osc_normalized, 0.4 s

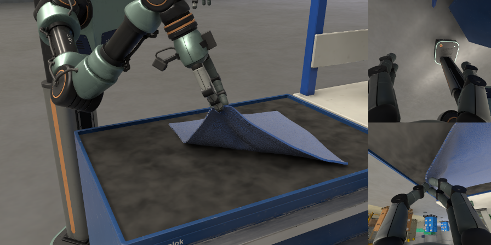R 604 -447 1104, 44 7 -90, -22 97 -3, 0, tips 0 -9 146, 12 6 147, -12 3 148. L 314 325 1220, 0 0 -100, 0 -100 0, 126, tips 0 75 145, 12 -74 147, -12 -74 147. Camera 785 -1105 1350, -33 86 -39, 94 35 -1

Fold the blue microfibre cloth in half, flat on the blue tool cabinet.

[-0.243, 0.216, 0.069, -0.198, -0.110, 0.346, 0.99, 0.000, -0.014, 0.006, 0.000, 0.007, 0.006, 0.000, 0.006, 0.001, 0.000, 0.000, 0.000, 0.000, 0.000, 0.000, -1.00, 0.000, 0.000, 0.000, 0.000, 0.000, 0.000, 0.000, 0.000, 0.000]
